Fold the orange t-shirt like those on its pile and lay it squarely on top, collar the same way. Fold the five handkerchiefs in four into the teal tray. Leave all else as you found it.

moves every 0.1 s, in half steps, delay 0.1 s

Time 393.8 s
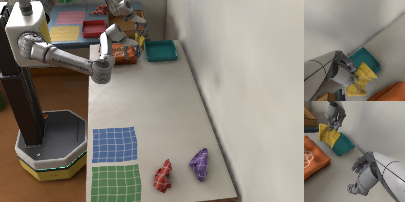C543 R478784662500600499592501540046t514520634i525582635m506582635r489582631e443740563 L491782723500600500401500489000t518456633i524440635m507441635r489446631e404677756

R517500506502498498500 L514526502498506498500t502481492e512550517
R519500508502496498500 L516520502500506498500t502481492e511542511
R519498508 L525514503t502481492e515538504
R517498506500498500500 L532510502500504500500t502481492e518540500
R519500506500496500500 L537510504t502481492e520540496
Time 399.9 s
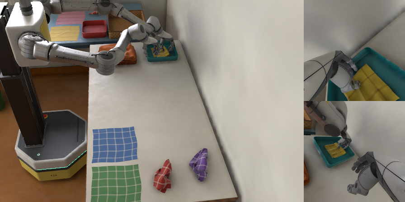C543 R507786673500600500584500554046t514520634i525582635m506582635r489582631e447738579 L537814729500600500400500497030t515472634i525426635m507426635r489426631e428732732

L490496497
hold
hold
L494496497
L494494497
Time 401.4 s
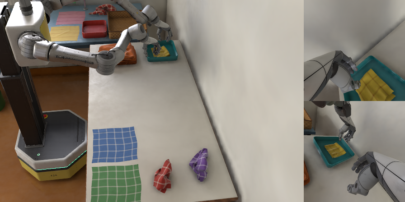C543 R507786673500600500584500554046t514520634i525582635m506582635r489582631e447738579 L530792729502600500400502500030t515472634i525426635m507426635r489426631e423707743

L445466495499502504500
L445470493e472474538
L443474493500504502500
L441476493
L437478494
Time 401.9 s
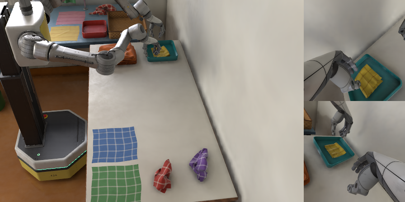C543 R507786673500600500584500554046t514520634i525582635m506582635r489582631e447738579 L516784728501600500400501502030t515472634i525426635m507426635r489426631e414695754

L437484494500502502500
L445488493498504502500
L457494493
L475498495
hold
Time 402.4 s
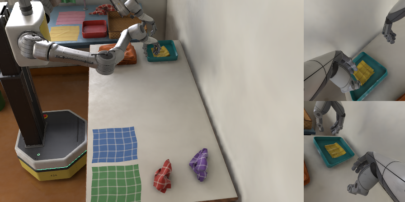C543 R507786673500600500584500554046t514520634i525582635m506582635r489582631e447738579 L502781727500600499400500504030t515472634i525426635m507426635r489426631e404690765

L498498496
hold
hold
L496498499
B500499500
B499494500
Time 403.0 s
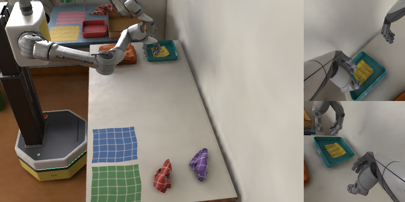C543 R507786673500600500584500554046t514520634i525582635m506582635r489582631e447738579 L502781726500600499400500504030t515472634i525426635m507426635r489426631e404690765

B498487500
B497480500
B496472500
B494465500
B493460500
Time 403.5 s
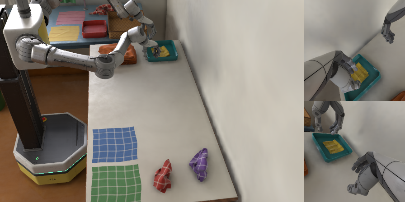C543 R507786663500600500584500554046t514520634i525582635m506582635r489582631e446738570 L502781716500600499400500504030t515472634i525426635m507426635r489426631e404690756

B493454500
B492448501
B491443501
B490440500
B490436500
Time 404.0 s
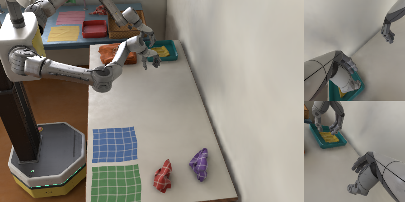C543 R506786635500600500584500554046t514520634i525582635m506582635r489582631e446738543 L501781688500600499400500504030t515472634i525426635m507426635r489426631e403690730

B489433500
B489431500
B489430500
B489429500
B489430500
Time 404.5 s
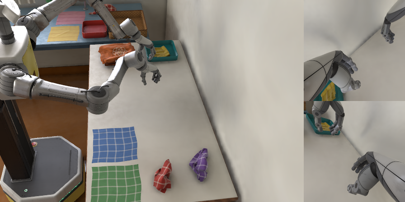C543 R505786593500600500584500554046t514520634i525582635m506582635r489582631e445738498 L500781646500600499400500504030t515472634i525426635m507426635r489426631e403690684

B489431500
B489433500
B490436501
B490439501
B491442500
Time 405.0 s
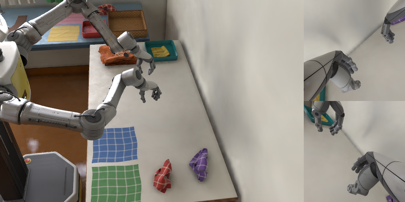C543 R505786560500600500584500554046t514520634i525582635m506582635r489582631e445738469 L499780613500600500400500504030t515472634i525426635m507426635r489426631e402690655

B492447500
B492453500
B493458500
B495464500
B496471500
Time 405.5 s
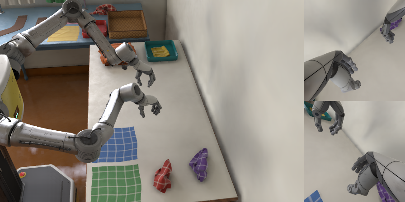C543 R504786533500600500584500554046t514520634i525582635m506582635r489582631e444738441 L499780586500600500400500504030t515472634i525426635m507426635r489426631e402690626

B496478500
B497485500
B499493500
hold
hold
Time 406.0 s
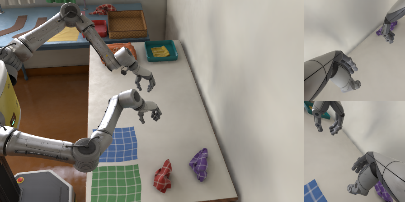C543 R504786524500600500584500554046t514520634i525582635m506582635r489582631e444738430 L499780577500600500400500504030t515472634i525426635m507426635r489426631e401690615

R487500490500502500500 L486502488t500503500i500498500m500498500r500497500
R473500473500506500500 L472502469t499506500i500494500m500494500r500494500
R463504460500510500500 L458506455500498500500t499507500i500493500m500493500r500493500
R456508455500512500500 L451510450
R452512455500512500500 L451516448m500498500
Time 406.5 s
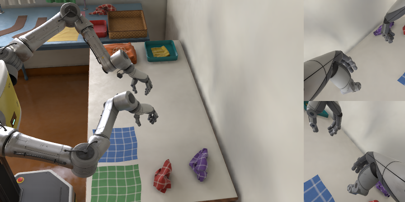C543 R498787519500600500587500549046t514520634i525582635m506582635r489582631e443740424 L493782571500600499400500503042t514478634i525420635m507420635r489419632e400691617

R450514458500512502500 L449520448500498502500e509512495
R450514458500512502500 L449520448e511510493
R450514458498512502500 L449520448
R451518460498512502500 L449522450500500500500
R453518459498512500500 L450524454500498500500
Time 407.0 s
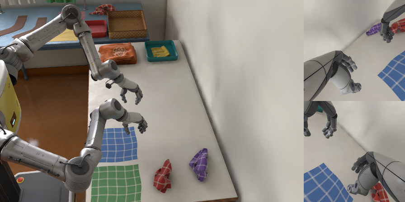C543 R485791507500600500592500539046t514520634i525582635m506582635r489582631e439745411 L479788557500600500400500502045t514479634i525419635m507419635r489418632e401695618

R451520462498510500500e486510467 L452524454
R451522462500510502500 L452526454
R451522464500510502500 L450528456e520520483
R451524466498508502500 L450532458
R451528466498508502500 L450534458
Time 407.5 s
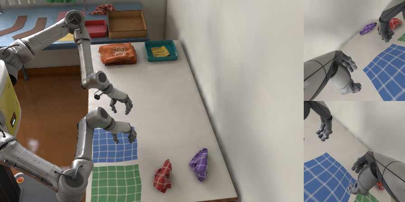C543 R472797497501600500596499529046t514520634i525582635m506582635r489582631e434749402 L466795545500600500400500501045t514479634i525419635m507419635r489418632e405701616

R452530468498508502500 L453536459
R459524475500506502500 L462530466
R472518481500504500500 L471522475
R485510490498502500500 L482512486
hold
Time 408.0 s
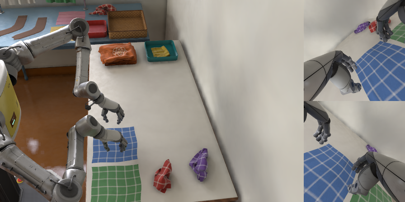C543 R462803490500600500597500524046t514520634i525582635m506582635r489582631e429756395 L456803536500600500400500501045t514479634i525419635m507419635r489418632e410710612

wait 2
R498498500
hold
L500498500
L504500501
hold
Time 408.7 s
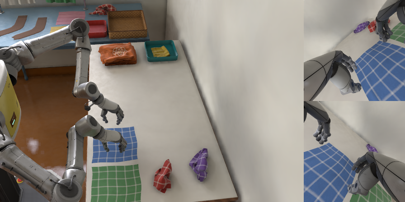C543 R462803490499600500597501524046t514520634i525582635m506582635r489582631e429756395 L456804536500600500400500501045t514479634i525419635m507419635r489418632e410710612

hold
hold
R500516496 L497516494e510510485
R501534494 L499532488
R501542494502502500500 L501540488
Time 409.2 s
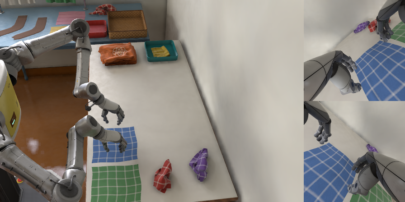C543 R462805490500600499597501524046t514520634i525582635m506582635r489582631e429756395 L457805535500600500400500501045t514479634i525419635m507419635r489418632e411711611

R500540496e490520499 L499538494
R500540498 L496540499502500500500
R498538500 L496536500
R498524500 L498522500
hold
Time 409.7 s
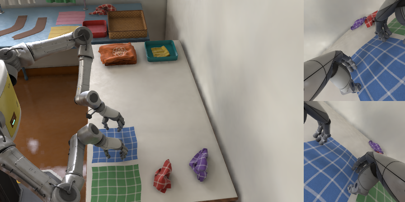C543 R463816489499600500597501523046t514520634i525582635m506582635r489582631e426762394 L457816534499600501400499501045t514479634i525419635m507419635r489418632e413720608

hold
hold
R498500500 L498500500
R498504500 L498502500
R498506500 L498502498
R498508500 L498502498
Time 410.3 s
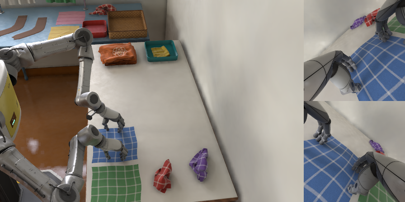C543 R463818489499600500597500523046t514520634i525582635m506582635r489582631e425763395 L457818534499600501400499501045t514479634i525419635m507419635r489418632e413721608

R498510498 L498502500
R498512498 L500504500
Rm501500500 L500504500
Rt500501500
Li500500501
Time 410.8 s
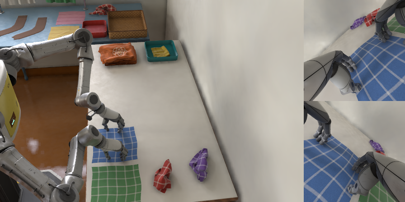C543 R463818489500600500597500523046t513520634i525581635m507582635r489582631e425764395 L457818534500600501400500501044t514479634i525419635m507419635r489418632e413722608

Rm500500501
hold
R498510498t501504500i500497501m500497501r500496500 Lt501496500i500502500m500503500r500504500
Rt501507500i500494500m500494500r500493500 L498506500t501493500i500505500m500507500r500507500
R496508499t502510500i500491500m500491500 Lm500510500r500505500
R496508499t501506500i500494500m500495500r500495500 Li500505500m500505500r500505500
Ri500495500m500495500r500495500 Lt501496500i500506500m500504500r500505500
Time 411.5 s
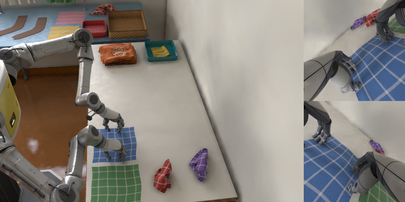C543 R463818489500600500597500523035t514524634i525575635m507574635r489575631e425764395 L457818534500600500400500501033t515474634i525422636m507427635r489424632e413722608

Rt501505500i500496500
Lt501496500i500506500
Rt501506500 Lt500493499i500505499m500502500r500504500
Rt501510498i499495499m500497500r500497500 Lt501485496i499509498m500505499r500505500
R498506498t503526492i498486496m499493498r500494500 Lt502479494i499512497m500507498r500505500
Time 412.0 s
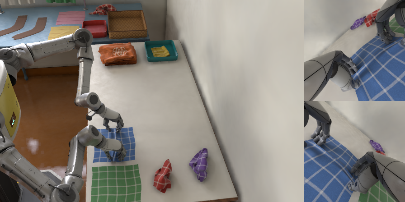C543 R463818489499600500597501523029t515526635i525571636m507571635r489571631e425764395 L457818533500600500400500501022t516467634i525429635m506430635r489430632e413722608

Rt504534487i498481493m499490496r500494500 Lt501486496i499509498
R498506498t501519493i499488496m500493498r500495500 L496504502t499497500i500503500m500503500r500503500
Rt499502500i500497500m500498501r500496500 L496504502t498506502r500503500
R498504500t498497502i500500501m500502502 Lt498507503i500498501r500504500
R498506500t498495503r500497500 Lt498506502m500500501
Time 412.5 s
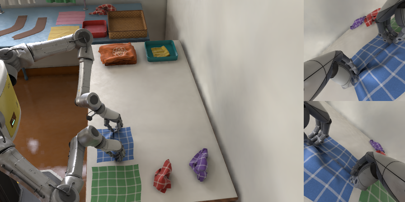C543 R463819489500600500597500523000t518546630i524560633m506562633r489563631e425764395 L457818534500600500400500501003t518456631i524437634m506436634r489436632e413722608

Rt498495502i500501501m500501501r500497500 Lt499505502i500498501
R498508498t498495502 L496506502r500501500
Rt499495502i501502502m500501502r500498500 Lt499504501r500501500
Rt499495502i501503502 Lt499504501
Rt499495502r500499500 Lr500501500
Rr500499500 Lt499504501i500498501
Rt499501500i500500501m500500501r500498500 Lt500499500i500501500m500501500
R496506499t500509498i500496499m500497500 L498506502t500491497i500505499m500503499
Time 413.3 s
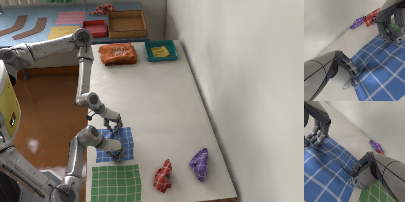C543 R463819489500600501597500523003t517541633i524559634m506561634r489558632e425764395 L457818534500600500400500501007t517460633i524436634m506437635r489440632e413722608

Rt501516494i499491497m500495499 L498504502t501484494i499509497m500505498
R498504498t501516493i499491496m500495498r500499500 Lt501484494i499509497m500505498
Rt501516494i498491497m500495499r500498500 L496500500t500489496r500501500
Rt501515494 Lt500489496m500503500
Rt501516494 L498502500t500489496i499508498r500502500
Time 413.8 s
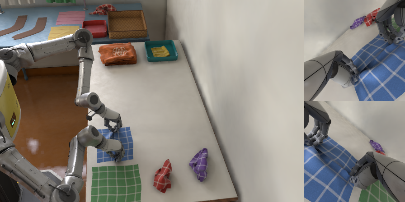C543 R463819489500600501597500523000t518544632i524558634m506558634r489556632e425764394 L457818534500600500400500501000t518452631i524439634m507442633r489440632e413722608

Rt501517493i499489496m500496498r500498500 Lt500488495i499509497m500503499
Rt501517494m500496498 Lt500488495r500502500
Rt501517493 Lt500488495i498510496m500503499r500502500
R498504500t501517493m500495498 Lt500488495
Rt501517493i497489496r500499500 Lt500489495
Rt501517493 Lt500488495
R498500500t501517493 L498498502t500488495
R498492498t501518493m499495498 L498490502t500488495
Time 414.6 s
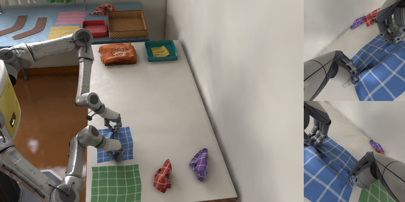C543 R463818489500600501597500523000t518545633i525557635m507557634r489553632e425764395 L457818534500600500400500501000t519451631i524440634m507444633r489443632e413722608

R498482498t501518493i498489495 L498480502t500488495r500501500
R498470498t502518493i498488495m499495498r500499500 L498468500t500490496i499509497
R498462500498498500500t502518493m500495498 L498462500498500500500t500491496
R498462500t502518492 L498464502t500490496m499503500
R498470500t502518492m500494497 L498470502t498509504i500499501m500499502r500503500e498472500
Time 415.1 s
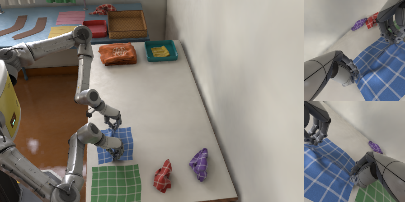C543 R463813489500600500597500523000t518545633i526557635m506556635r489552632e426761394 L457812534499600500400499501000t519448630i525440634m507444633r489444632e412718610

R498484500t502518492 Lt499506504i500503501m500501502r499500500
Rt502518492
Rt502518492 L498498500i500506500r500499500
R498498500t502518492 Lt500498499i499503498
Rt502518492 L498498498t499505500i500496500m500494501r500493501
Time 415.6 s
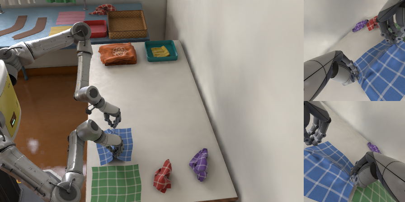C543 R463809489499600499597501524000t518546633i526557635m506556635r489552632e427759394 L457809534499600500400499501000t518455634i525442636m506445635r488445632e412714610

Rt502518492 L498500496500498500500t497518501i500482501m500486501r500480501
Rt502518492 L498500496500496500500t495529500i502473501m500475500r500474501
Rt502518492 L498498496500496500500t496525499i499477499m500474499r500476499
Rt502518492 L495498495500496500500t498515499i499486499m500483499
Rt502518492 L495500495m500491500r500493499
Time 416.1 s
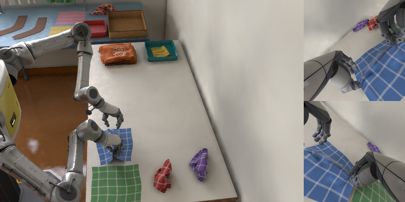C543 R463809489499600499597501524000t518546633i526557635m506556635r489552632e427759394 L457809534499600499400499499043t514479634i526419636m507422636r489419633e412714609

Rt502518492 L495500495500496500500i500498500
Rt502518492 L498498496m500499500
Rt502518492 L497498494500496498500
Rt502518492 L497498494502496498500
Rt502518492 L495500495502496500500
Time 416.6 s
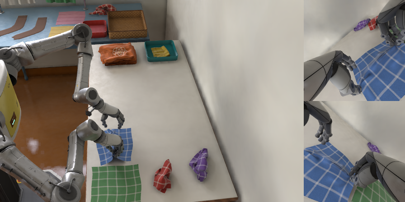C543 R463809489499600499597501524000t518546633i526557635m506556635r489552632e427759394 L456809532499600499400499495056t513485634i525413636m507413635r488413632e413715608

Rt502518492 L495500495500496500500
Rt502518492 L497500494500496500500
Rt502518492 L498498496500496500500
Rt502518492 L498498496
Rt502518492 L496500497500498500500
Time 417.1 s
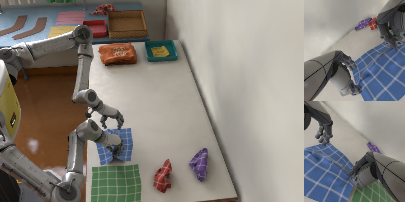C543 R463809489499600499597501524000t518546633i526557635m506556635r489552632e427759394 L456809531500600500400500491056t513485634i525413636m507413635r489413632e415716606

Rt502518492 L496504499
Rt502518492 L498510500
Rt502518492 L498518500
Rt502518492 L498522500
Rt502518492 L498522500e503518496
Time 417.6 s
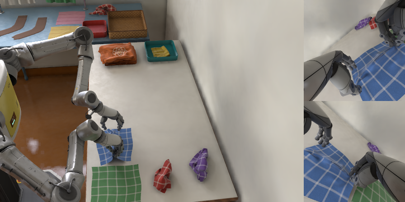C543 R463809489499600499597501524000t518546633i526557635m506556635r489552632e427759394 L456811530499600500400499490056t513485634i525413636m507413635r489413632e415718605

Rt502518492 L498522500e505514493
Rt502518492 L498520500
Rt502518492 L498514500
Rt502518492 L498506500
Rt502518492
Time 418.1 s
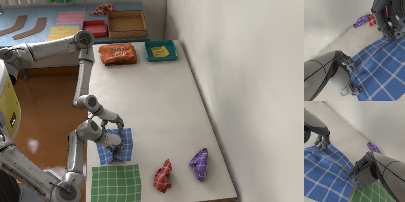C543 R463809489499600499597501524000t518546633i526557635m506556635r489552632e427759394 L456817530499600500400499490056t513485634i525413636m507413635r489413632e416722604

Rt502518492
Rt502518492
Rt502518492
Rt502518492
Rt502518492 L498500502
Rt502518492
Rt502518492
Rt502518492
Rt502518492
Rt502518492
Rt502518492
Rt502518492 L498502500
Rt502518492 L498504500
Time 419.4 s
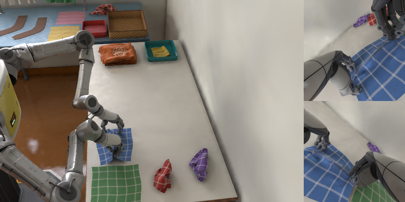C543 R463809489499600499597501524000t518546633i526557635m506556635r489552632e427759394 L456817531499600500400499490056t513485634i525413636m507413635r489413632e416723604

Rt502518492 L498504500
Rt502518492 L498506500
Rt502518492
Rt502518492
Rt502518492 Lm500499501
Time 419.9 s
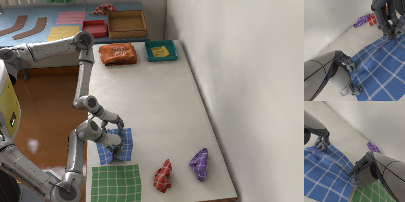C543 R463809489499600499597501524000t518546633i526557635m506556635r489552632e427759394 L456818531500600500400500490055t513485634i525414635m507414635r489413632e416724604

Rt502518492 Lm500498501
Rt502518492
Rt502518492 Li500499500
Rt502518492 Lt501497500i500503500m500502500r500503500
Rt502518492 Lt501495500i500505500m500505500r500505500
Rt502518492 Lr500505500
Rt502518492 L496504500t501495500i500505500m500505500r500505500
Rt502518492 Lt501496500i500505500m500504500r500506500
Rt502518492 Lt501496500i500505500m500504500r500506500
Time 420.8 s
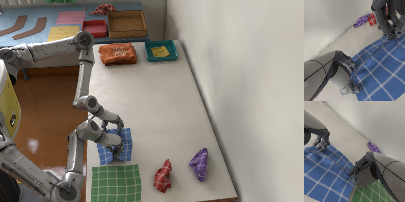C543 R463809489499600499597501524000t518546633i526557635m506556635r489552632e427759394 L456818530500600500400500490046t514480634i525417635m506420635r489419632e416724604

Rt502518492 Lt501496500i500505500m500504500r500506500
Rt502518492 Lt501496500i500505500m500504500r500506500
Rt502518492 Lt501496500i500505500m500504500r500506500
Rt502518492 Lt501496500i500505500m500504500r500506500
Rt502518492 Lt501496500i500505500m500504500r500506500
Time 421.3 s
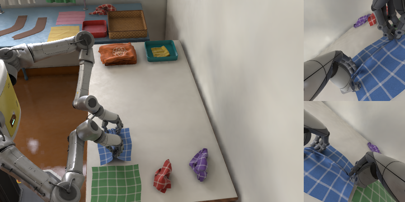C543 R463809489499600499597501524000t518546633i526557635m506556635r489552632e427759394 L456818530500600500400500490035t514475634i525423635m506426635r489429632e416724604

Rt502518492 Lt501496500i500505500m500504500r500506500
Rt502518492 Lt501496500i500505500m500504500r500506500
Rt502518492 Lt501496500i500505500m500504500r500506500
Rt502518492 Lt501495500i500505500m500504500r500506500
Rt502518492 Lt501495500i500505500m500504500r500506500
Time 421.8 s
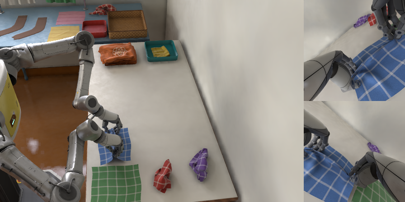C543 R463809489499600499597501524000t518546633i526557635m506556635r489552632e427759394 L456818530500600500400500490024t515470634i525429635m506432635r489438632e416724604

Rt502518492 Lt501495500i500505500m500504500r500506499
Rt502518492 Lt501495500i500505500m500504500r500506499
Rt502518492 Lt501495500i500505500m500504500r500506500
Rt502518492 Lt501495500i500505500m500504500
Rt502518492 Lt501495500i500505500m500505500
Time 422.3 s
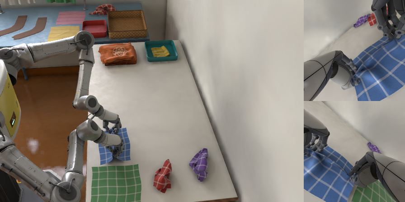C543 R463809489499600499597501524000t518546633i526557635m506556635r489552632e427759394 L456818530500600500400500490010t516464634i525436636m506438635r489447632e416723604

Rt502518492 Lt501494500i500506500m500505500
Rt502518492 Lt501494500i500506500m500505500
Rt502518492 L498504500t501493500i500506500m500505500
Rt502518492 Lt501492499i500506499m500505500
Rt502518492 Lt502490499i500506499m500505500
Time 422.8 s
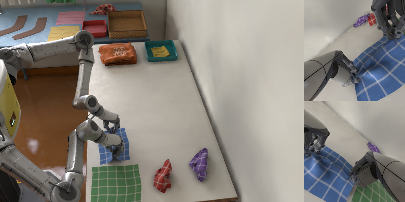C543 R463809489499600499597501524000t518546633i526557635m506556635r489552632e427759394 L456818530499600500400499490000t517461636i525444636m506445636r489449632e416723604

Rt502518492 Lt501491498i499503499m500501499
Rt502518492 L498504502t502487496i498506498m500503498
Rt502518492 Lt502482494i498508497m500505497
Rt502518492 Lt502483495
Rt502518492 Lt502483495
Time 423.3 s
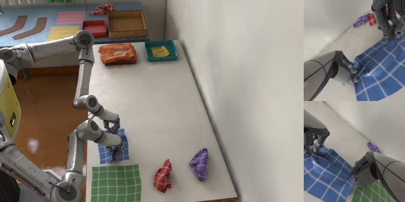C543 R463809489499600499597501524000t518546633i526557635m506556635r489552632e427759394 L456818530499600500400499490000t517460636i526446636m507445636r489449632e416723605

Rt502518492 L498504500t502483495
Rt502518492 Lt502483495
Rt502518492 Lt502483495
Rt502518492 Lt502483495
Rt502518492 Lt502483495
Rt502518492 Lt502483495
Rt502518492 Lt502483495
Rt502518492 Lt502483495
Rt502518492 Lt502483495
Rt502518492 Lt502483495
Rt502518492 Lt502483495
Rt502518492 Lt502483495
Rt502518492 Lt502483495
Rt502518492 Lt502483495
Rt502518492 Lt502483495
Rt502518492 Lt502483495
Rt502518492 Lt502483495
Rt502518492 Lt502483495
R498496500t502518492 L498500500t503478493i496510496m499507497
R498490500t502518492 L498492502t504471489i495514494m498509496
R500482498t502518492 L498480502t504469488i495515494
R498474498t502518492 L498466502t504470488m499510495
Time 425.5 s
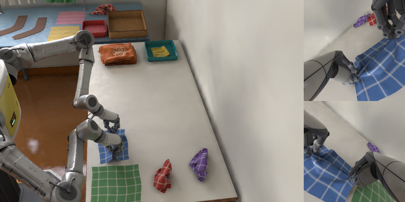C543 R463808489499600500597501524000t518546633i526557635m506556635r489552632e427759394 L456817531499600500400499490000t517459636i526446636m507445636r489449632e416723605

R496470499t502518492 L498460502t504469488
R496468500502502500500t502518492 L498460502t504469488
R498470500t502518492 L500460502t504469488e497466504
R500470498500502498500t502518492 L500458502500502500500t504469488e496462500
R498470498t502518492 L499458504t504469488
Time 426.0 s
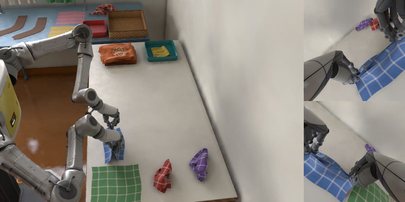C543 R463800489500600500597500523000t518546633i526557635m506556635r489552632e428755394 L456806531500600500400500491000t517459636i527447635m508446636r489449632e414715606

R496470500498502500500t502518492 L499460504500502500500t504469488
R496470500t502518492 L498460502t504469488
R498470500500502500500t502518492 L499460504502502500500t504469488
R498472498t502518492 L499462504t504469488
R498478498t502518492 L498470502500502500500t504469488e493474505
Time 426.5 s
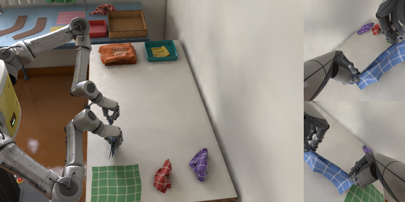C543 R462792489500600500598500521000t518545633i526557635m506556635r489552632e430750394 L456795532500600500400500493000t517459636i527447635m508445636r489449632e412705609

R498484498t502518492 L498480502t504469488e494482503
Rt502518492 L498490502t504469488e498492500
Rt502518492 Lt504469488
Rt502518492 Lt504469488
Rt502518492 Lt504469488
